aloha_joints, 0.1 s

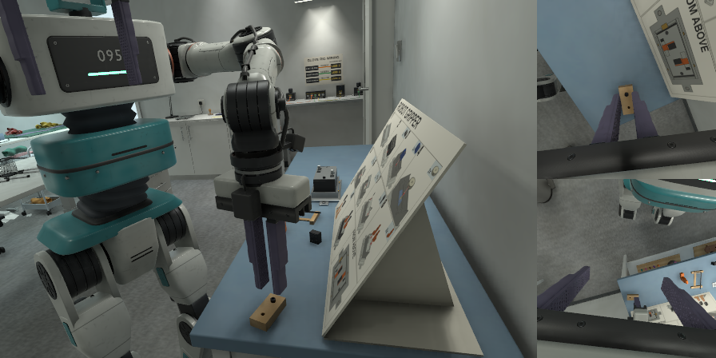R joints 127 36 -84 115 -50 100 -95, 300 -115 363, 0 0 -100, 0 100 0, 128. L joints 90 -4 -109 54 102 -74 -27, 533 -32 52, 0 0 -100, 99 11 0, 20. Torso joints 390. Base. Camera 811 -336 351, -62 72 -32, 78 62 -10
[1.568, -0.071, -1.905, 0.944, 1.773, -1.300, -0.469, 0.16, 2.215, 0.621, -1.466, 2.011, -0.881, 1.753, -1.657, 1.00, 0.390, 0.000, 0.000, 0.000]

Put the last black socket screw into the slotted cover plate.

[1.539, -0.079, -1.911, 0.924, 1.757, -1.283, -0.466, 0.16, 2.215, 0.621, -1.466, 2.011, -0.881, 1.753, -1.657, 1.00, 0.390, 0.000, 0.000, 0.000]
